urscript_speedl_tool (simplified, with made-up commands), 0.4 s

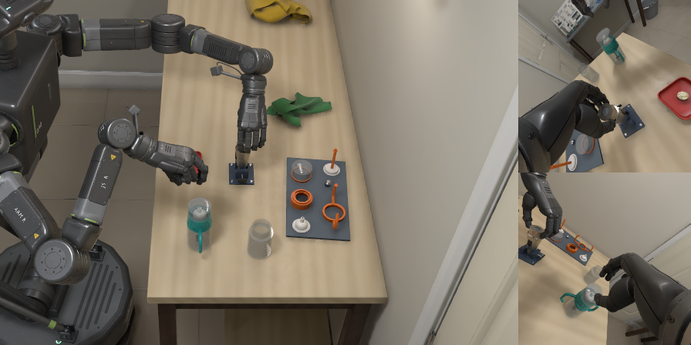R -79 1290 1187, 30 95 0, 95 -30 0, 35, tips 15 22 124, 24 72 126, 6 72 125, -10 40 66, -22 39 60. L 55 1378 1415, 0 100 0, 4 0 100, 32, tips 17 -23 124, 21 -71 126, 4 -69 126, -12 -63 122, -28 -65 109. Base. Camera 2356, 5 73 69, 100 -7 0

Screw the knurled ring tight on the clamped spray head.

right: speedl(in_tool([0.003, -0.001, -0.001, 0.00, 0.00, 0.00]), a=5)
right: rq_move(162)
right: set_thumb([0.000, 0.000, 0.000])
right: set_index([0.000, 0.000, 0.000])
right: set_middle([0.000, 0.000, 0.000])
right: set_ring([0.000, 0.000, 0.000])
right: set_little([0.000, 0.000, 0.000])
left: speedl(in_tool([0.000, 0.002, 0.001, -0.01, 0.00, -1.50]), a=5)
left: rq_move(145)
left: set_thumb([-0.002, 0.010, 0.000])
left: set_index([0.000, -0.013, 0.000])
left: set_middle([0.000, -0.016, 0.000])
left: set_ring([0.000, -0.026, 0.000])
left: set_little([0.000, -0.026, 0.000])
set_base([0.000, 0.000, 0.000])
